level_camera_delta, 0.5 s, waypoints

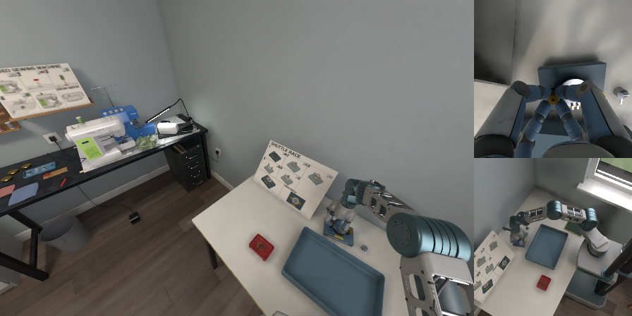R 486 749 422, 0 100 0, 20 0 -98, 18, tips 0 -18 158, 18 0 157, 0 19 158, -19 0 157. Base. Camera 1564, 0 62 78, 100 0 0

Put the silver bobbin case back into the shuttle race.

R500499500500500500507t500496500i504500500m500503500r497500500
